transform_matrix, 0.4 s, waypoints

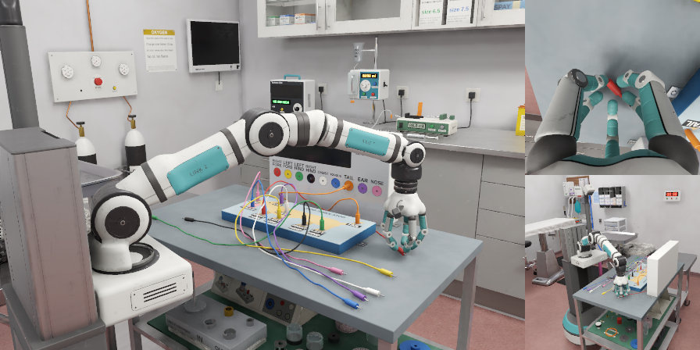R 746 -218 29, -1 -1 -100, 49 87 -1, 34, tips 0 -25 146, 23 -7 147, 14 20 147, -15 20 146, -23 -7 147. Base. Camera -259 -909 537, 59 77 -26, 79 -61 -2
matrix: -0.869 0.494 -0.010 0.746 0.494 0.869 -0.010 -0.218 0.004 -0.014 -1.000 0.029; gripper: 0.034; thumb: 0.000 -0.025 0.146; index: 0.023 -0.007 0.147; middle: 0.014 0.020 0.147; ring: -0.015 0.020 0.146; little: -0.023 -0.007 0.147
base: 0.000 0.000 0.000

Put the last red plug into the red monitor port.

matrix: -0.869 0.495 -0.009 0.746 0.495 0.869 -0.011 -0.219 0.002 -0.014 -1.000 0.017; gripper: 0.025; thumb: 0.000 -0.025 0.147; index: 0.018 -0.006 0.147; middle: 0.011 0.016 0.147; ring: -0.011 0.015 0.147; little: -0.018 -0.006 0.147
